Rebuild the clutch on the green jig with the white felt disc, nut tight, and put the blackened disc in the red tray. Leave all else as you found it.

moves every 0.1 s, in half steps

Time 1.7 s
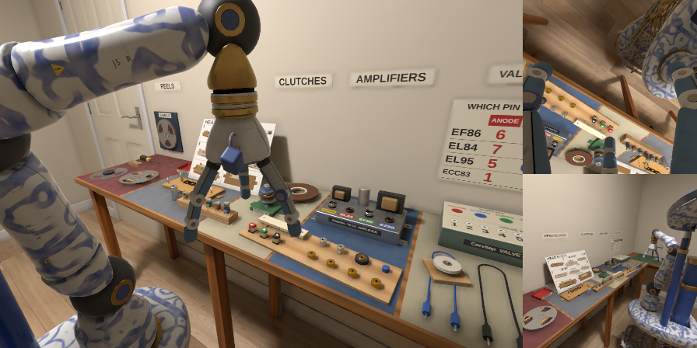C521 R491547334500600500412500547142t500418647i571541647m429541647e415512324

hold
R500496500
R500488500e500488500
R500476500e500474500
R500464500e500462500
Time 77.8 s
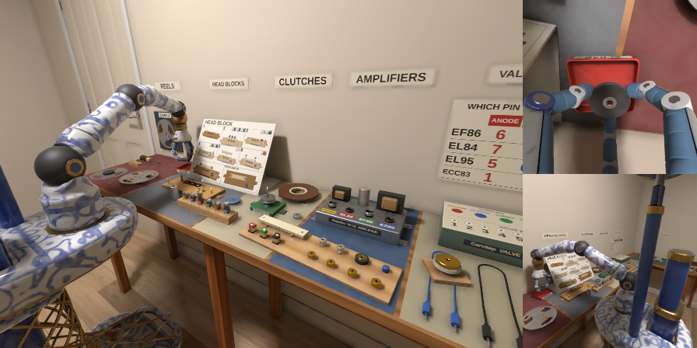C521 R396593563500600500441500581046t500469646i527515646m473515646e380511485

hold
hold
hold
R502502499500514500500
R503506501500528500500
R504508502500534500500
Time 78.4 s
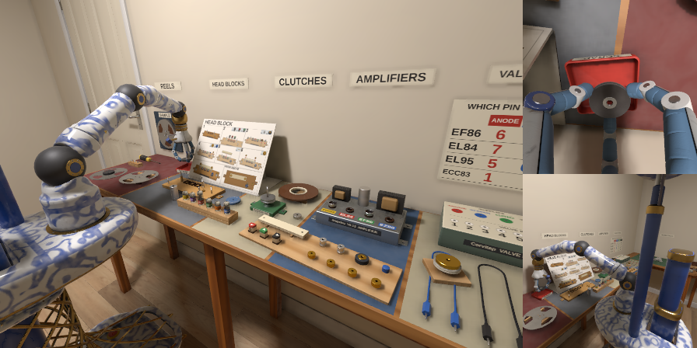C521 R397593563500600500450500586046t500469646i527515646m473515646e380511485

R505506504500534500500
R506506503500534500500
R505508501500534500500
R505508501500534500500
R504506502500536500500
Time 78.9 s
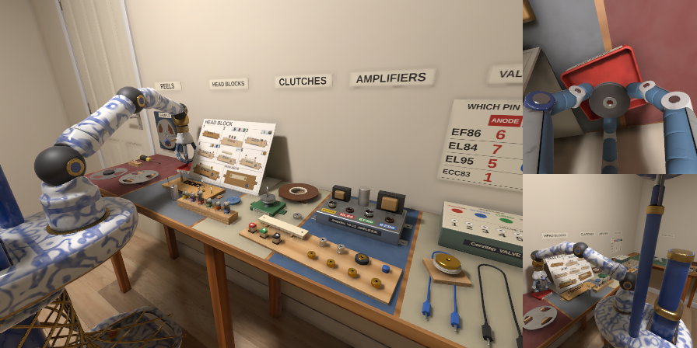C521 R398595564500600500479500598046t500469646i527515646m473515646e379513487

R504508502500536500500
R505508501500534500500
R504508502500534500500
R504508502500534500500
R504508502500534500500
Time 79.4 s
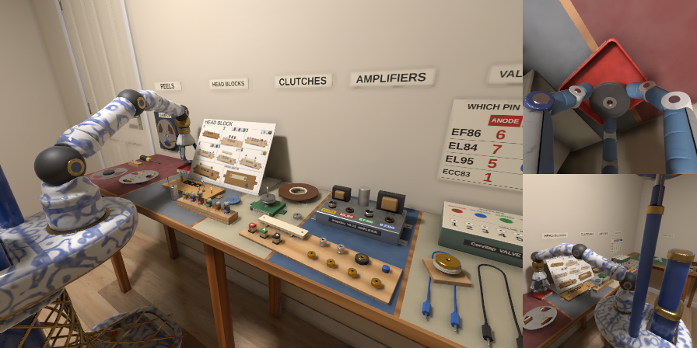C521 R399598565500600500512500599046t500469646i527515646m473515646e379516488

R504506502500534500500
R504508502502534499500
R504510502502532499500
R503516501500522500500
R503524501500510500500
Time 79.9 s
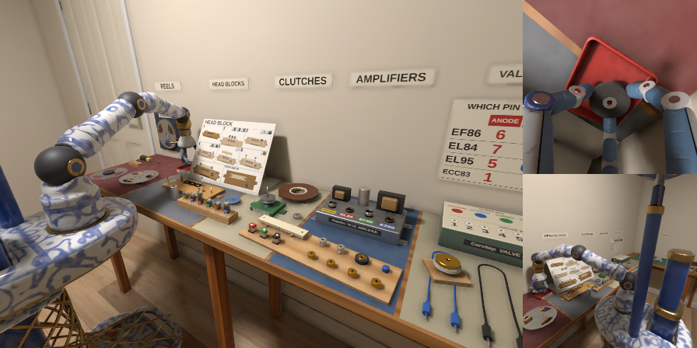C521 R400601565500600500539500592046t500469646i527515646m473515646e378518489

R500526500
R500522500
R500512500500500500500
R500504500
hold
hold
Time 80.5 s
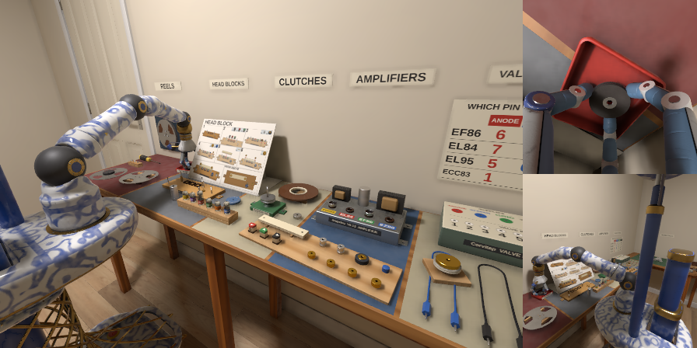C521 R400605565500600500540500592046t500469646i527515646m473515646e378520490

Rt500510497i488493496m512492496
Rt500503499i496498499m504497499
R500498500t500499500i501500500m499500500
R500496500t500499500i501500500m499501500
R500486500t500498500i502501500m499501500
R500472500t500498500m499501500
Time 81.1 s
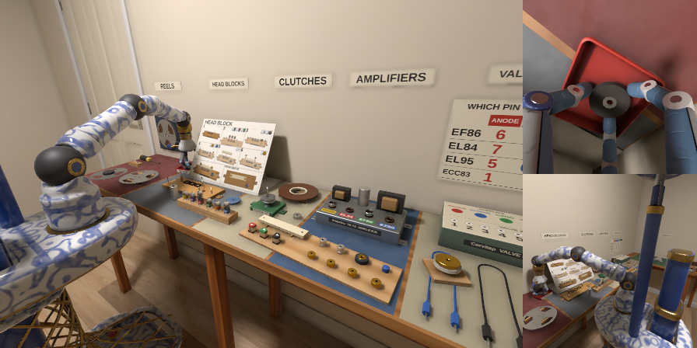C521 R400604565500600500540500592051t500466646i529516646m471516646e378519490

R499452498
R498434497i501501500m499501500
R494414490i502501500m498501500
R489408481498498501500t500499500m498501500
R480426466498484501500
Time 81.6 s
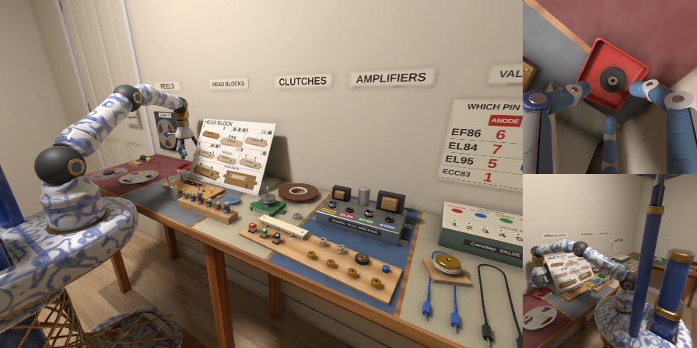C521 R399586563500600500540500592055t500465646i531518646m469518647e377510486

R472448449500468500500
R467472429500456500500
R468490414498448501500
R482498402498444501500
R497500397498444501500
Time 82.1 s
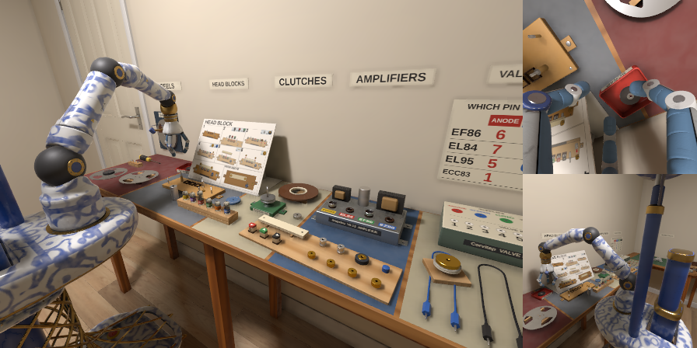C521 R391579544500600501500499600056t500464646i531518646m469518647e374488469

R509500402497448499500
R515500415497454499500
R515500438498466501500
R511500459498478501500
R505500481498488501500
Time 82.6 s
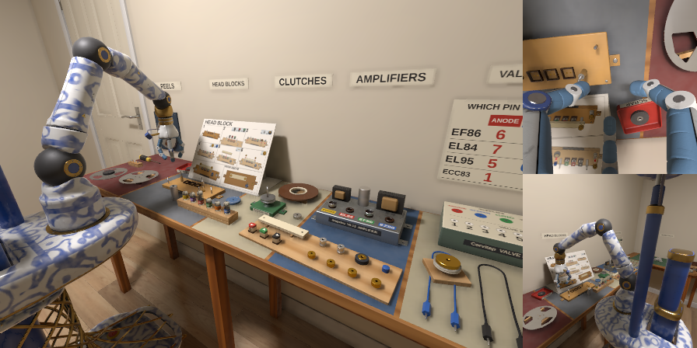C521 R394579525500600501464499593056t500464646i531518646m469518647e375478454

hold
hold
R500500500
hold
B500496500
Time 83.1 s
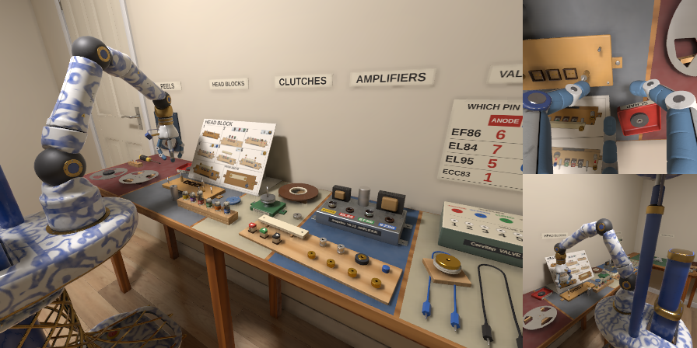C521 R394579524500600500462500593056t500464646i531518646m469518647e375478454

B500489500
B500481500
B500474500
B500466500
B500459500
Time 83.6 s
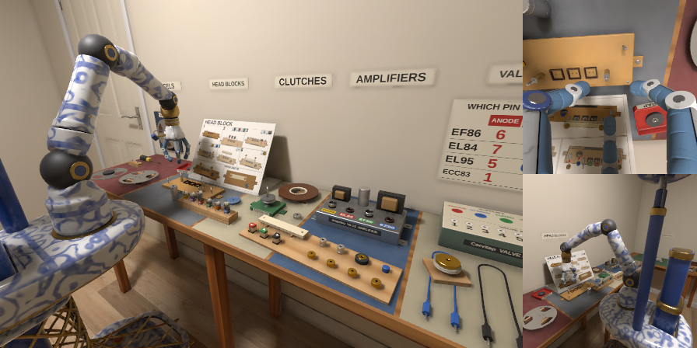C521 R405579517500600500462500593056t500464646i531518646m469518647e384478448

B500454500
B500449500
B500444501
B500441501
B500437500
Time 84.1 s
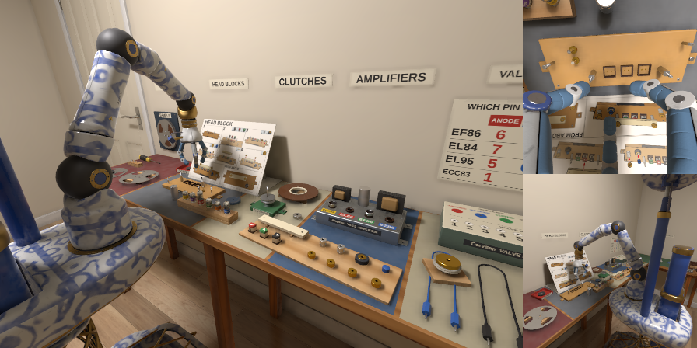C521 R428579500500600500462500593056t500464646i531518646m469518647e407478432

B500436500
B501435500
B501436500
B500438500
B500440500
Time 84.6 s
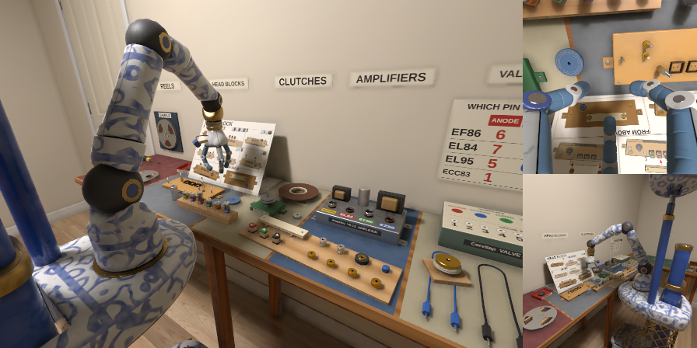C521 R457579481500600500462500593056t500464646i531518646m469518647e435478413

B500444501
B500448501
B500453500
B500459500
B500465500
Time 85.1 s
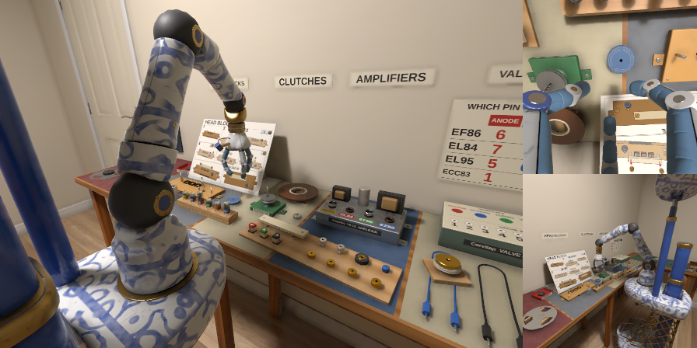C521 R478579466500600500462499593056t500464646i531518646m469518647e458478397

B500473500
B500480500
B500488500
hold
hold
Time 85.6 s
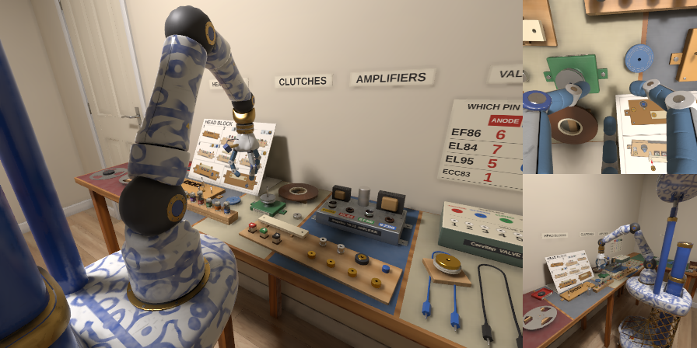C521 R484579462500600500462499593056t500464646i531518646m469518647e465478392

R502500499t500499500i501501500m499501500
R511500491500496500500t500496500i503502500m497502500
R525500479500492500500
R548498463499488498500
R565500448499484498500
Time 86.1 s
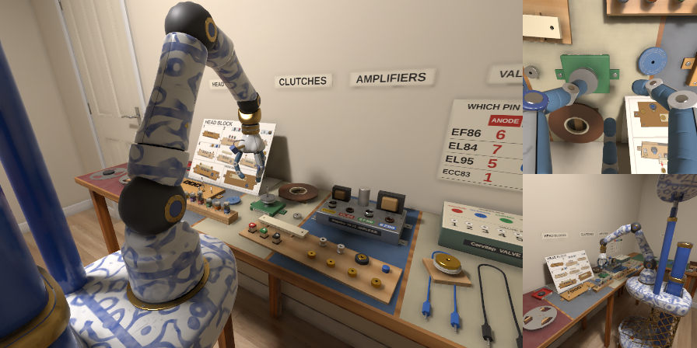C521 R491579456500600500456500590063t500460646i534520646m466520647e467477390

R579500437500480500500
R585500431498476501500
R588498429498476501500
R587498430500476500500
R586500429499476498500
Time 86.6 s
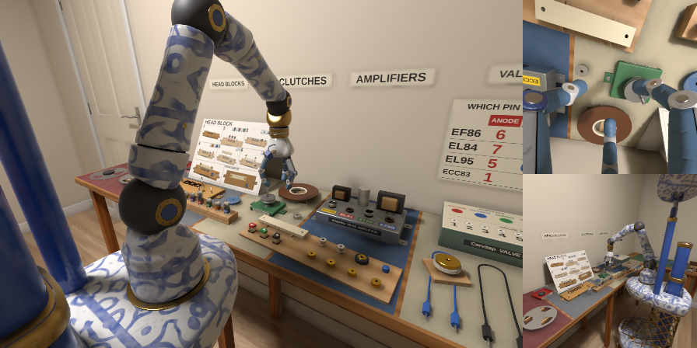C521 R514579438499600500438499578063t500460646i534520646m466520647e473474381

R588500429499476498500
R587500430499476498500
R587500430499476498500
R587500430499478498500
R588500429500476500500
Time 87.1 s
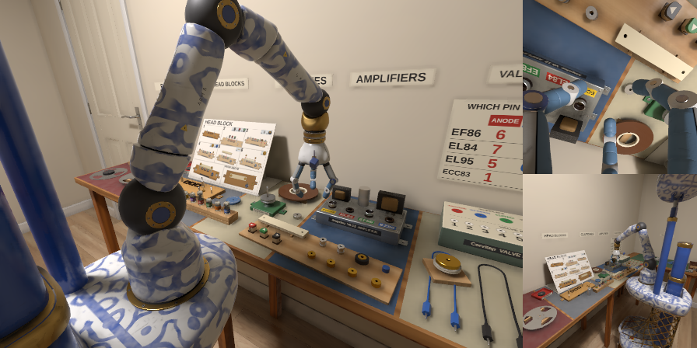C521 R537579419500600500422500563063t500460646i534520646m466520647e481475374

R587498430500476500500
R587498430499476498500
R588500432499476498500
R587500430499478498500
R587500430499478498500
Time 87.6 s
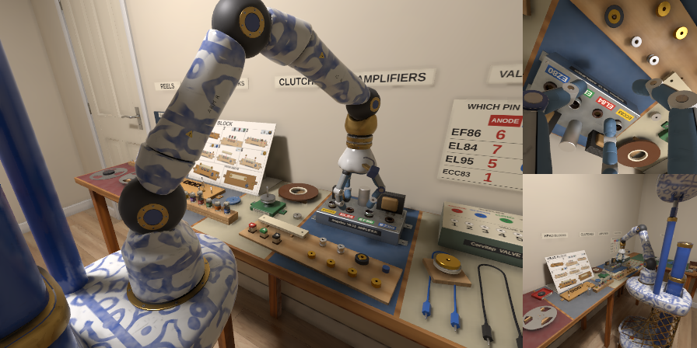C521 R560579400500600500410500544063t500460646i534520646m466520647e493480369

R587500430499476498500
R587500430500476500500
R587500430500476500500
R588500432499476498500
R588502432499478498500
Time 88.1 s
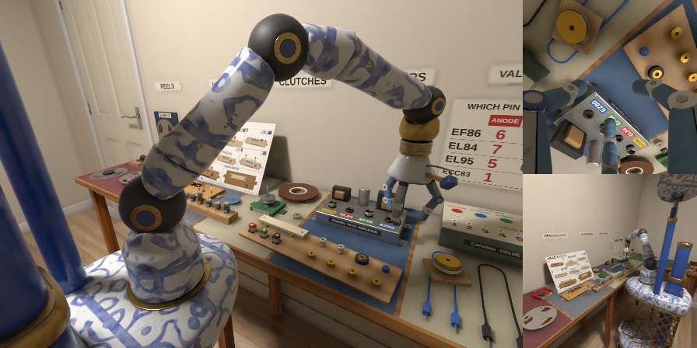C521 R584579381499600500403499523063t500460646i534520646m466520647e507489362

R585512431499478498500
R581526436499478498500
R566546450499478498500
R546562464502480499500
R524556481501486497500
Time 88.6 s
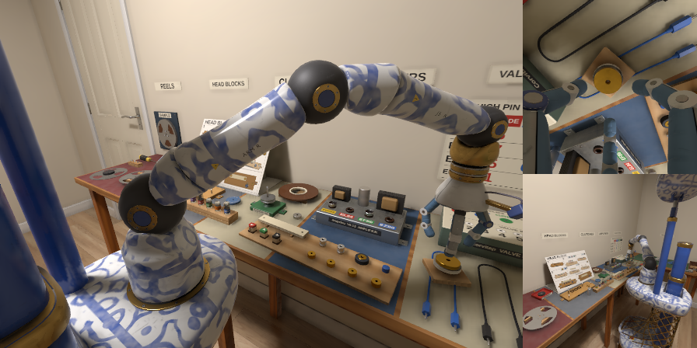C521 R600589367499600500400499504063t500460646i534520646m466520647e522506356

R510540494499492498500
R501520502499496498500
hold
hold
hold
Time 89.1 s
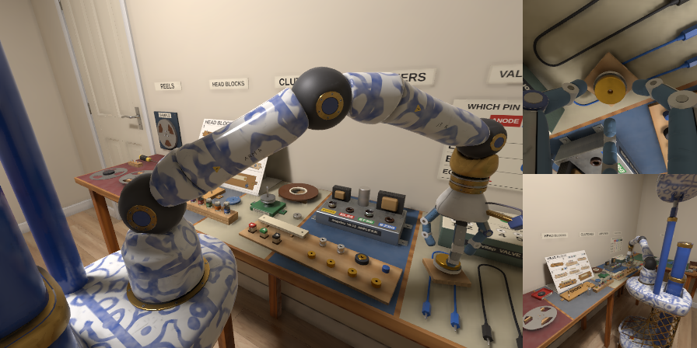C521 R601593367500600500400500502063t500460646i534520646m466520647e523509355

R500508500
R499518498
R499530498
R500536500t500502500i498499500m502499500
R498530501t500507500i493496500m504497500
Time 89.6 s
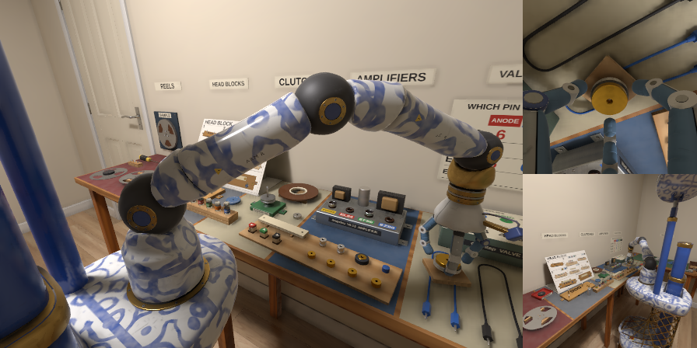C521 R601600367500600500400500502062t500461646i534519646m466519647e524511355

R498520501t500510500i492495500
R499510498t500504500i496498500m504497500
R500504500t500499500i496498500m504498500
Ri501500500m504498500
Rt500503499i497498499m504498499
Rt500511498i488493496m511494496
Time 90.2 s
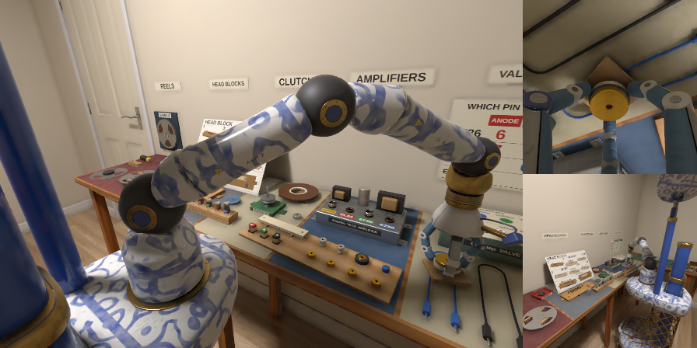C521 R601602367500600500400500502050t500465646i529516646m472516647e525511355

Rt500517495i481489492m518490492
R500498500t500517494i479488491m519489491
R500488500t500516495
R500474500m518489492
R498454501500498500500t500515495
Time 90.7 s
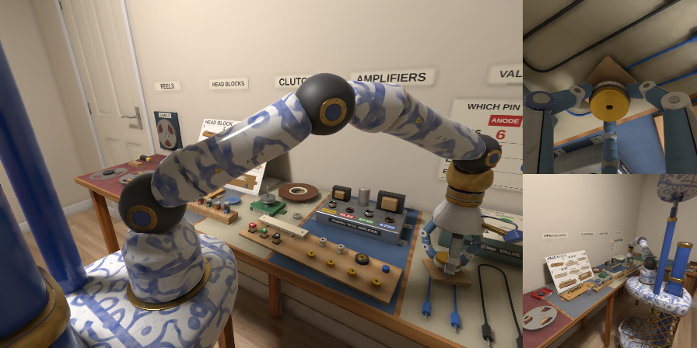C521 R601600367500600500400500502046t500468646i527516646m474515646e524510355

R493436504500496500500
R481424516500496500500
R467422526500496500500
R448434542501496502500
R435454555501494502500
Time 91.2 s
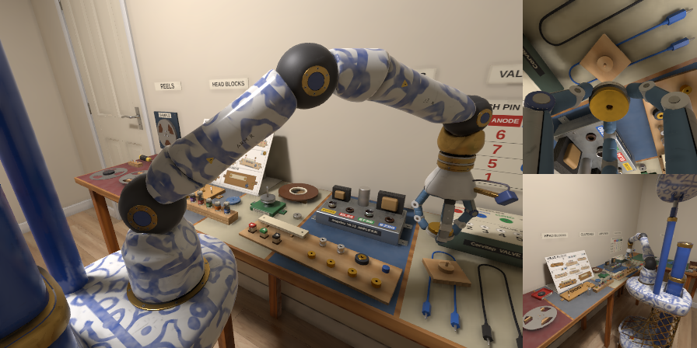C521 R594582372500600500400500498046t500468646i527516646m474515646e516498356

R425476565500494500500e446442527
R416490570498494501500e444446531
R413496572499494503500
R414498571501494502500
R414500571501494502500
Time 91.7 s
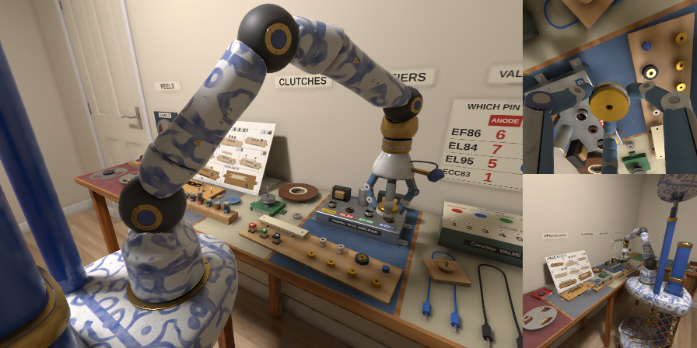C521 R573579391501600500400501492046t500468646i527516646m474515646e502485363

R413500572
R414498571501496502500m518490493
R414498571500494500500
R416498570500494500500
R417498572501494502500
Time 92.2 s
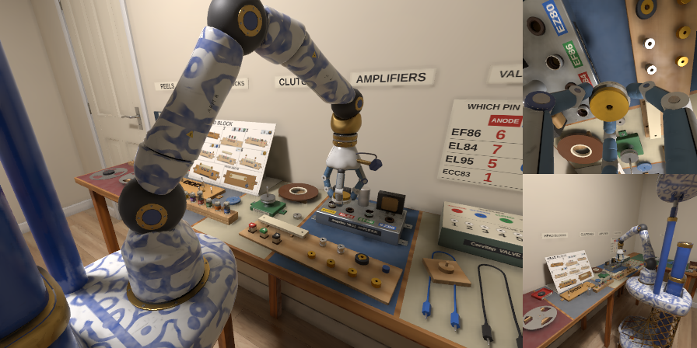C521 R550579410501600500401501488046t500468646i527516646m474515646e490478369

R414498571501494502500
R416498570501494502500
R416500570500494500500
R416500570500494500500
R414498571501494502500
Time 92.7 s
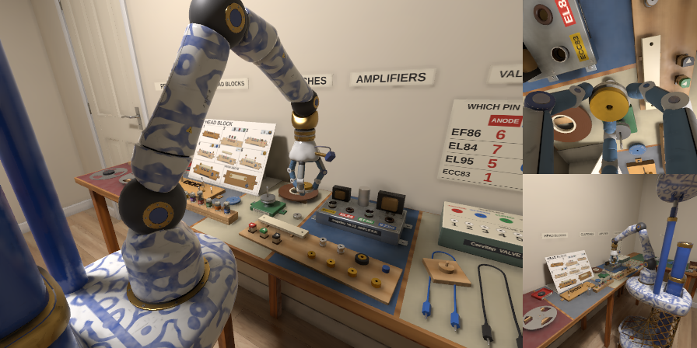C521 R527579430501600500402501482046t500468646i527516646m474515646e482475375

R415498573501494502500
R417500572501494502500
R420504568501494502500
R430510558
R444514547500496500500
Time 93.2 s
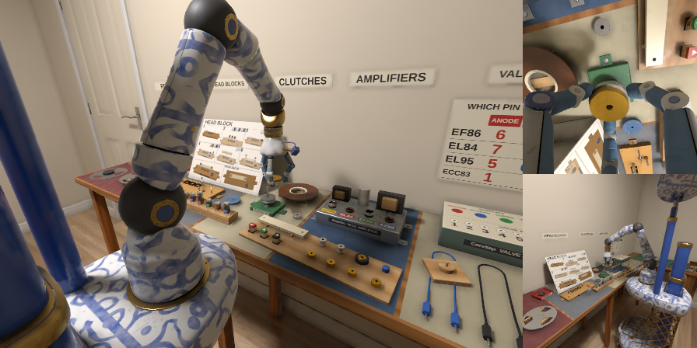C521 R506580448500600500403500478046t500468646i527516646m474515646e478477383

R464518530
R481518516
R493510504
Rt500516494m519491492
hold
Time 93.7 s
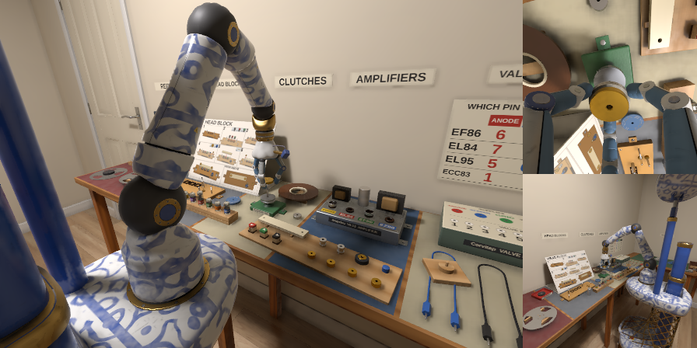C521 R501583452500600500403500476046t500468646i527516646m474515646e478478386

R500500500
hold
R502504499
R502506499
R502508499
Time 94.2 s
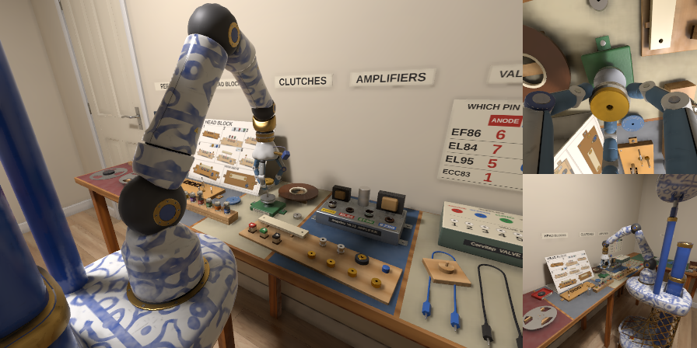C521 R501584452500600500403500476046t500469646i527516646m474516646e478479387

R500510500
R500510500
R500508500
R500508500i480489492m518490493
R500510500
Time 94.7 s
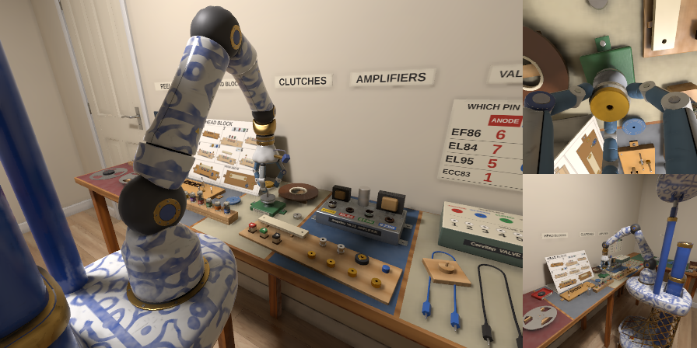C521 R501587453500600500403500476046t500469646i527516646m474516646e479480388

R500510500
R499510498
R499510498
R500508500
R500508500
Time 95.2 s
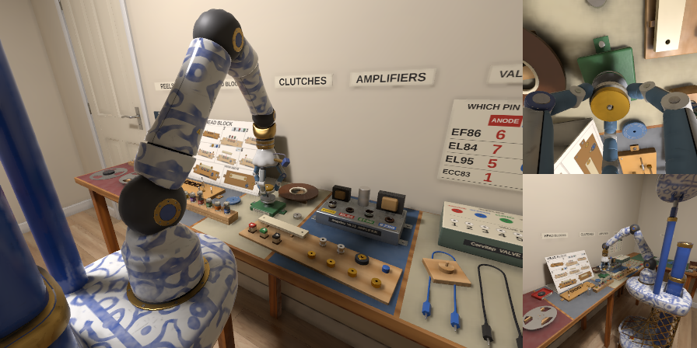C521 R501590452500600500403500476046t500469646i527516646m474516646e480480389

R500510500
R500510500
R500508500
R500508500
R500510500
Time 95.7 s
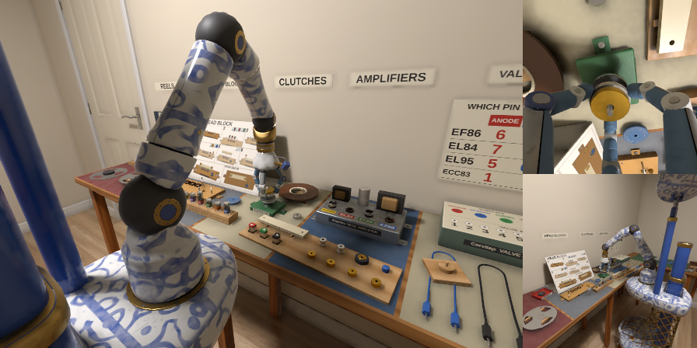C521 R501593452500600500403500476046t500469646i527516646m474516646e481481390

R500510500
R500508500
R500508500
R500508500
R500506500
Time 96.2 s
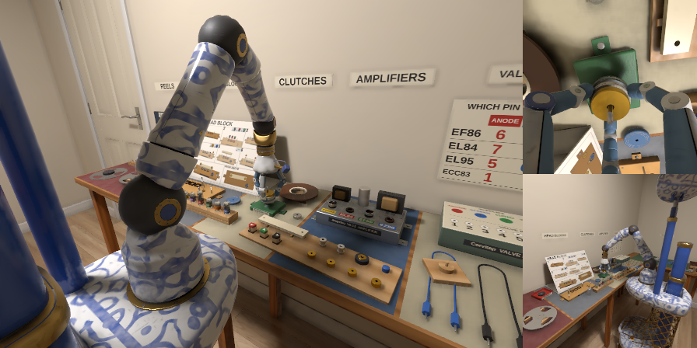C521 R501596452500600500403500476046t500469646i527516646m474516646e481482391

hold
hold
R500500500
hold
R500500500i479489491
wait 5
Rt500514495i480489492m518491493
Rt500507498i490495497m509495497
R502502499t500499500i500500501m500500501
Ri501500500m499500500
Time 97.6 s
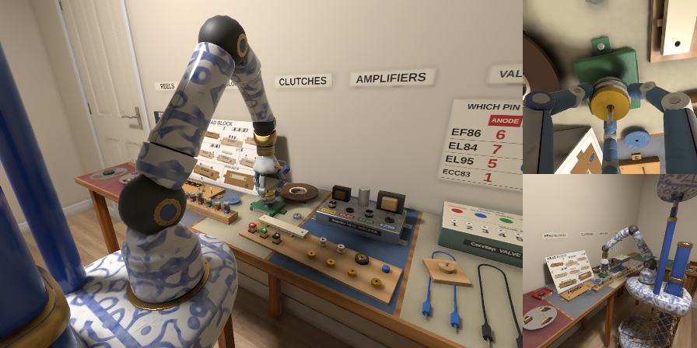C521 R501596452500600500403500476049t500468646i527517647m472517647e481483391

Rt500498500i501501500m499501500
Rt500498500i502501500m499501500
Rt500497500i503501500m498502500
Rt500495500i505502500m495503500
Ri505502500m494503500
Rt500497501i503501500m496501500
hold
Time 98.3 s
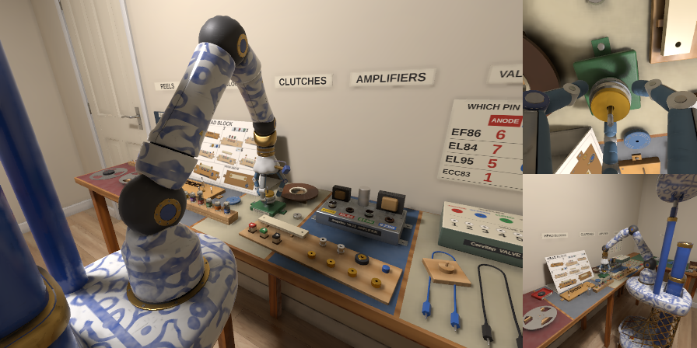C521 R501596452500600500403500476062t500461647i533520647m466520647e481483391

hold
hold
R500490500
R500476500
R500458500
R500440500
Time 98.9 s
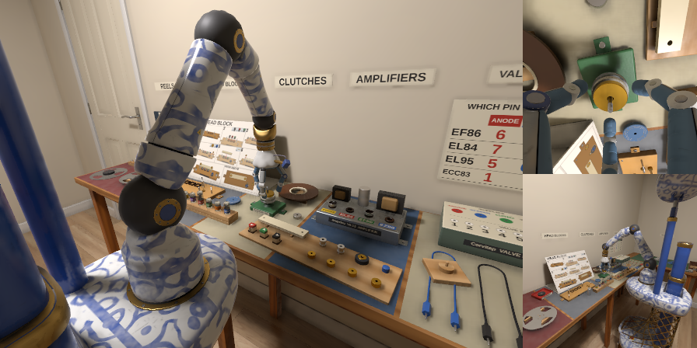C521 R501590452500600500403500476062t500461647i533520647m466520647e480481389

R492438502500496500500t500496500i503502500m497502500
R481450507500492500500
R459464517500488500500t500497500
R431478529498482501500
R414490535498478501500i501500500
